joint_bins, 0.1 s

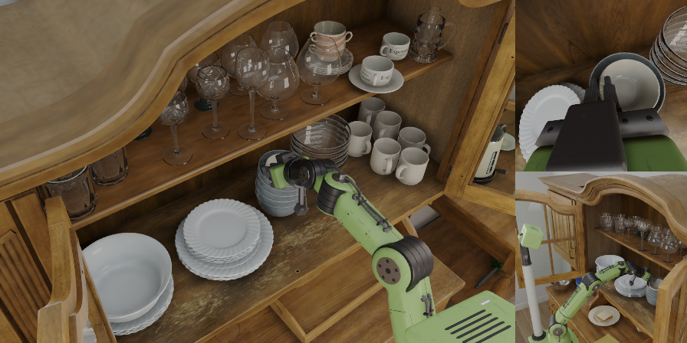R joints 22 34 30 62 16 31 -17, 653 -82 160, 80 -4 -60, -6 -100 -2, 13. Torso joints 370. Camera -72 476 1032, 59 -42 -69, -57 -82 1

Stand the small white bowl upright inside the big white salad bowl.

128 128 128 128 128 128 128 36 128
